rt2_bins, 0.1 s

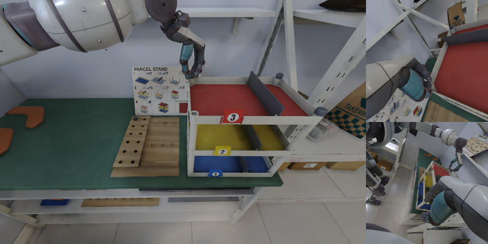R 401 -527 403, 0 0 -100, 34 94 0, 33, tips 21 31 153, 29 85 155, 6 85 154. L 754 -42 363, 0 0 -100, -69 72 0, 16, tips 22 -40 152, 35 -76 155, 7 -77 154. Base. Head -1 42. Camera 214 -1 593, 74 -1 -67, -2 -100 0

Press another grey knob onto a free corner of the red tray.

0 128 128 128 128 128 128 183 128 128 128 128 128 128 128 128 128 128 128 136 128 128 128 185 128 132 128 127 123 127 129 123 128 128 128 128 128 128
